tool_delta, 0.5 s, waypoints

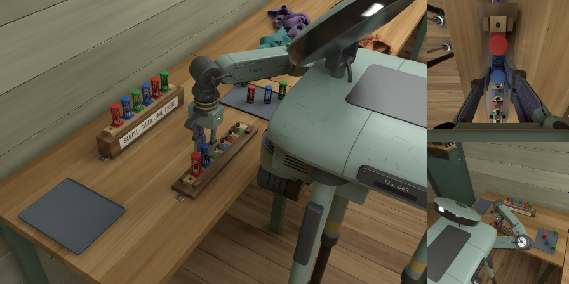R -13 783 934, 0 100 0, -84 0 55, 25. Base. Camera 882, 1 63 77, 100 -1 0

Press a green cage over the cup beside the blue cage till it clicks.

R500500502500500500513 B500500500
